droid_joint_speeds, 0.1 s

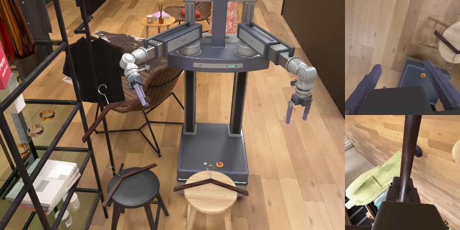R joints 35 31 44 56 -71 51, 608 -338 1000, 72 45 -53, -68 30 -67, 11. L joints 22 59 61 0 -90 0, 532 365 889, 0 0 -100, 37 -93 0, 80. Torso joints 638. Camera 1780 -72 1765, -81 -10 -57, -10 99 -3

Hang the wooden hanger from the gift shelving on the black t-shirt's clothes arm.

[0.23, -0.038, -0.040, -0.37, -0.48, 0.45, 1.00, 0.00, 0.000, 0.000, 0.00, 0.00, 0.00, 0.00, 0.000]
